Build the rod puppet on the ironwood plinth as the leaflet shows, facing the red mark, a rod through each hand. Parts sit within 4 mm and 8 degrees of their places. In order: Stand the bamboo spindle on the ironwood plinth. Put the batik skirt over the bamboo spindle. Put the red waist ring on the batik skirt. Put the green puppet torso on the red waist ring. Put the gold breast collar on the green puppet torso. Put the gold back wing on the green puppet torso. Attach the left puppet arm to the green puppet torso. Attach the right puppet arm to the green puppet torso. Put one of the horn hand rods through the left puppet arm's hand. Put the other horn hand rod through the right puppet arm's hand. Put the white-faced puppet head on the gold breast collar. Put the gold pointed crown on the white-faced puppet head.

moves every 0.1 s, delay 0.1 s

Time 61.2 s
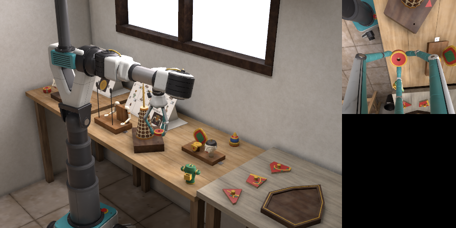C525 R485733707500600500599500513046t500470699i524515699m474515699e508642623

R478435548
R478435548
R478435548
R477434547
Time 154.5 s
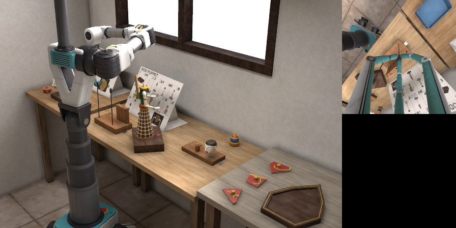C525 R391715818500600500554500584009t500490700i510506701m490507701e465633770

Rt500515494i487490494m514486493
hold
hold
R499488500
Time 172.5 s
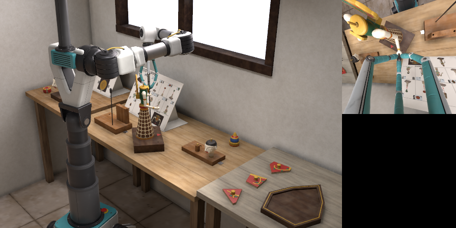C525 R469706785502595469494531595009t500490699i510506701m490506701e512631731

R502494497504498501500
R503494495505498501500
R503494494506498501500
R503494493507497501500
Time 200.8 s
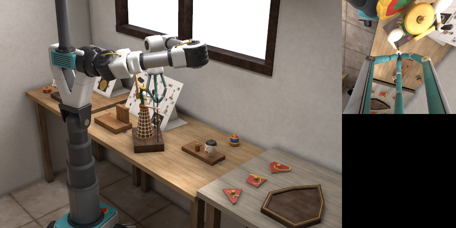C525 R482707738505600500579496561009t500490700i510506700m491506700e524624663

R499505500
R498505500
R498505500
R498505500
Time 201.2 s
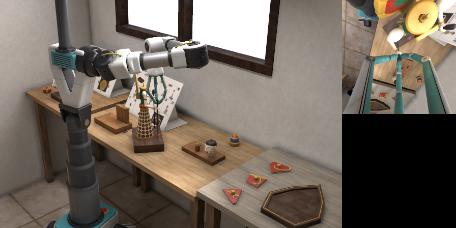C525 R482709738505600500579496561009t500490700i510506700m491506700e524625663

hold
hold
hold
hold
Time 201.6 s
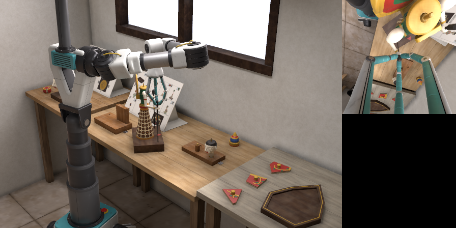C525 R482711738505600500579496561009t500490700i510506700m491506700e524625663

R497499497
R496499495
hold
hold
R498499499
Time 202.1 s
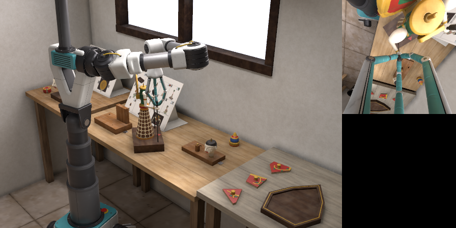C525 R481711737505600501579496561009t500490700i510506700m491506700e524626662

hold
hold
Rt500501500i498499499m502499499
Ri499499500m501499500
Rt500501500i500499500m500499500
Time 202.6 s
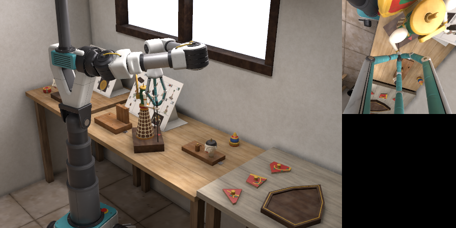C525 R481711736505600501579496561011t500489700i511507701m490506701e524626662

Rt500500499i501500500m499500500
Rt500499499
Rt500498499i501501499m499501499
Rt500496500i503502499m497502499
Rt500495500
Rt500497501
Rt500499500
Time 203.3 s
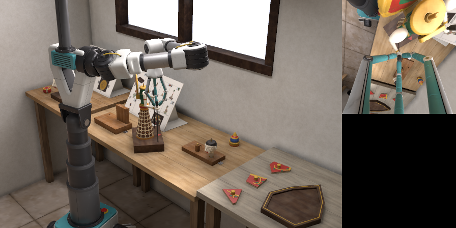C525 R481711736505600500579496561019t500485699i514508700m486508700e524626662

Ri499499500
hold
hold
R498483500t500496500i503502500m497502500
R499465500500501500500t500491500i508505500m492504500
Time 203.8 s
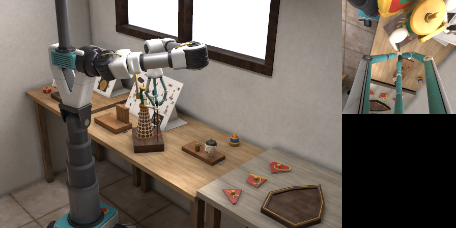C525 R481711736505600500579496561020t500484699i514508700m486508700e524626662

R500443499500503500500t500486500i513507500m488507500e495489487
R503433498500507500500t500484500i515508500m486508500e494486486
R511441494501519500500t500483500i515509500m485509500e494495479
R520458489501533501500t500486500i513508499m487507499e494507473
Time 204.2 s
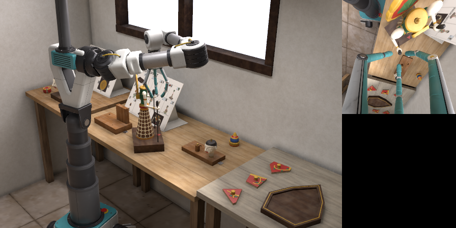C525 R482696736504600501581496558049t500469700i526515700m474515700e523622660

R528483485501544501500e494518469
R532503483501548501500m496502500
R533517484501550500500
R532524484502550500500
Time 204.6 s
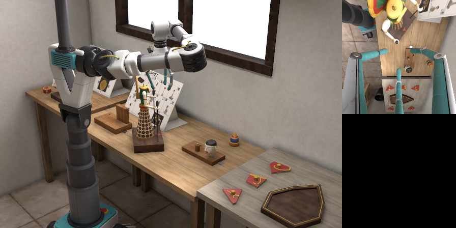C525 R490687732503600501598497519077t500455700i539523699m461522699e521625651

R532526484502550500500
R532527484502550500500
R532527484501550500500
R532528484501550500500
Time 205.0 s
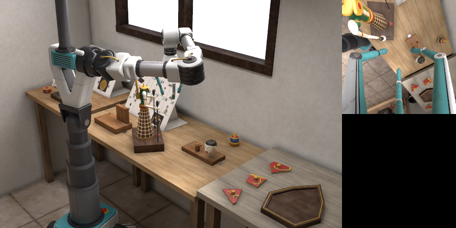C525 R503697727502600501589498455078t500455700i539523699m460523700e518638639

R532528484501550500500
R532528484501550500500
R532527483501550500500
R532527484501550500500
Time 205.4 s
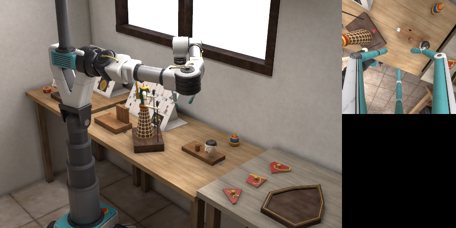C525 R513705722502600501556499417078t500455700i539523699m460523700e515643634

R533527484501550500500
R532527484501550500500e489514485
R532527484501550500500e491513489
R532527484501550500500e492512491
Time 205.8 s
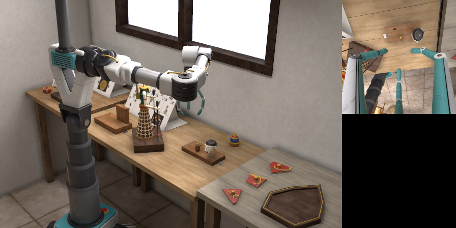C525 R525715717501600500501500400078t500455700i539523699m460522700e512647629

R532528484500550500500e494505491
R533528484500550500500
R532527484500549500500
R531526484500548500500
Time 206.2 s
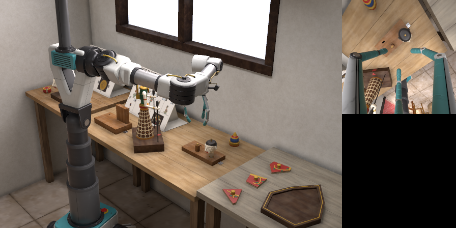C525 R536725712500600500446500416078t500455700i539523699m460523700e510650626

R528523485500544500500
R524520487500538500500
R518515490500530499500
R513511493500522499500
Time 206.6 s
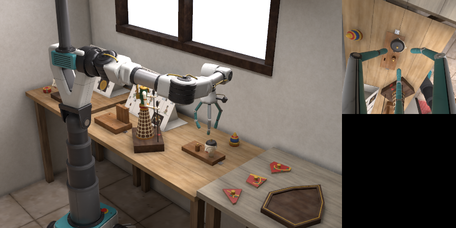C525 R547734707499600500409499458078t500455700i539523699m460522700e510649626

hold
hold
R500499500
hold
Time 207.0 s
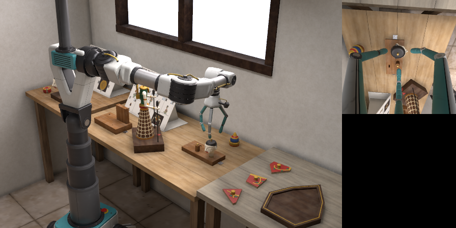C525 R550736705500600500404500472078t500455700i539523699m460523700e510649626

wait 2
R498512500500499500500
R498525500500498500500
R498538500
R499541500
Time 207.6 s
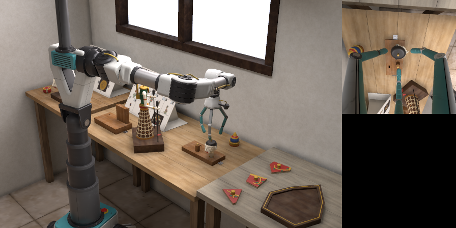C525 R550740706500600500404500471078t500455700i539523699m460522700e511648627

R498537499e509494512
R498529499e508495510
R498518499e504496506
hold
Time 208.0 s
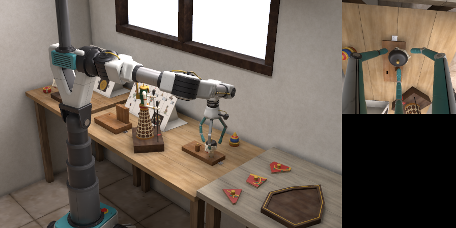C525 R550753706500600499405500470078t500455700i539523699m460522700e514646631

hold
hold
hold
Rt500503500i498499500m503499500
Rt500505500i496498500m505498500
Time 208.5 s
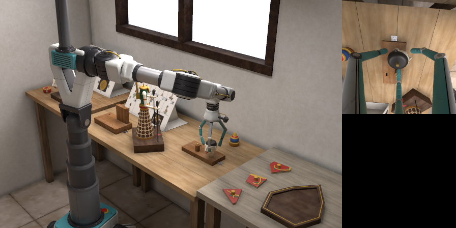C525 R550755706500600500405500470078t500455700i539523699m460522700e514646632

Rt500505500
Rt500505500i496498500m504497500
Rt500505500i496497500m504497500
Rt500505500i496497500m505497500
